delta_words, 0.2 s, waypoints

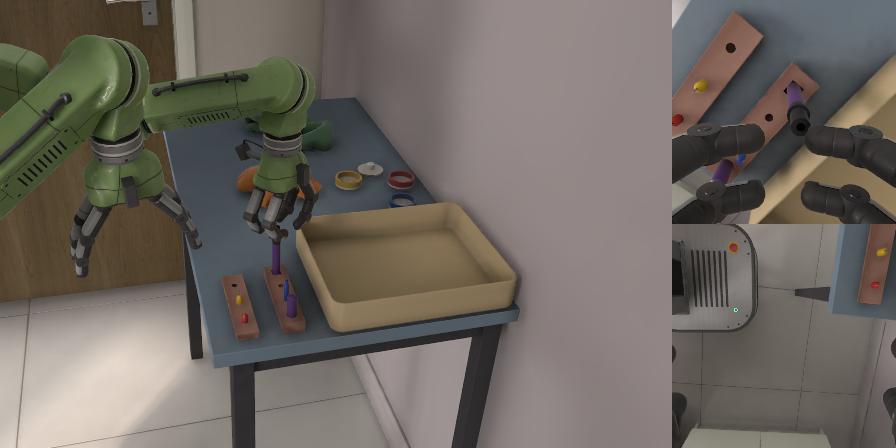R -236 555 819, 2 99 14, 91 -7 40, 126, tips 18 -74 147, 18 74 147, -18 74 147, -18 -74 147. L -58 668 1047, 0 100 0, 57 0 82, 21, tips 19 18 130, 18 -18 130, -18 -18 131, -18 18 130. Base. Camera 789, 3 53 85, 100 -5 0

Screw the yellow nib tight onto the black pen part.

R right 0 tipaway 0 L left 13 up 6 near 15 ccw 17 open 1t500500500i500499500m500501500r500500500 B500500500
